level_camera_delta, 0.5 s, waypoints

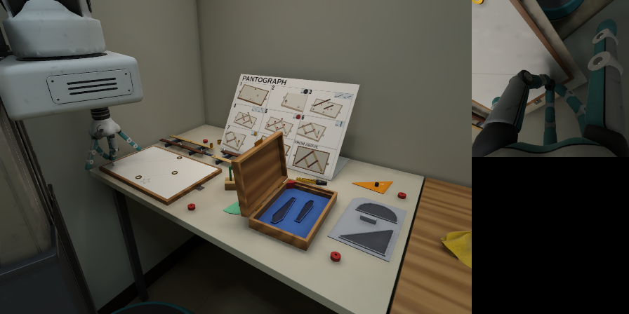R -482 427 933, 0 100 -1, -78 1 63, 15, tips 0 -15 146, 100 -33 140, 9 13 146, -10 12 146, -100 -32 140. Base. Camera 1266, -1 43 90, 100 2 0

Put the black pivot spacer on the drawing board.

R500524500500500500485t500506497i500500500m497496498r505496497l500500500
